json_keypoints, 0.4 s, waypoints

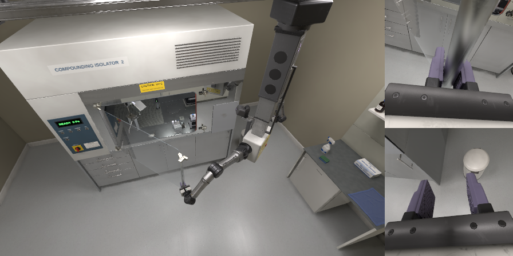R 36 -563 232, 75 -33 -58, -40 -92 0, 50. L 326 771 229, 87 -47 -14, -48 -88 0, 17. Base. Camera -278 1346 1722, 46 -56 -69, -79 -62 -2
{"right": {"points": [-54.2, -524.0, 301.6, 49.7, -530.9, 232.4, 21.5, -595.1, 232.1]}, "left": {"points": [221.8, 827.6, 246.2, 317.4, 754.8, 229.3, 335.0, 787.2, 229.3]}, "base": [0.0, 0.0, 0.000]}

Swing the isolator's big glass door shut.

{"right": {"points": [-53.0, -523.1, 301.4, 50.9, -530.1, 232.2, 22.6, -594.3, 231.8]}, "left": {"points": [222.6, 828.9, 245.7, 319.2, 757.9, 229.1, 334.5, 785.9, 228.9]}, "base": [-38.1, -49.1, -0.065]}
